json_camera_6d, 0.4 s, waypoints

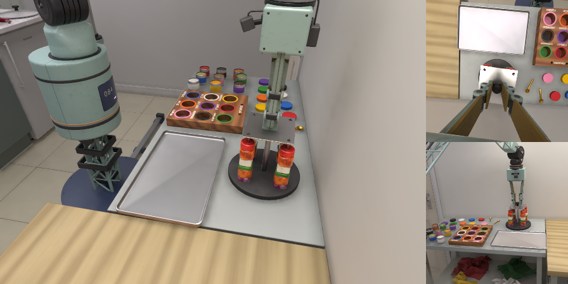R 136 -58 632, -1 81 59, 26 -57 78, 26. Camera 1365, 1 -81 -59
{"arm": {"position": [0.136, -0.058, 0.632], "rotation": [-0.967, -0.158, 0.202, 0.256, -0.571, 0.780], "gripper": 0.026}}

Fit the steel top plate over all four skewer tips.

{"arm": {"position": [0.136, -0.051, 0.637], "rotation": [-0.967, -0.157, 0.203, 0.256, -0.570, 0.780], "gripper": 0.016}}
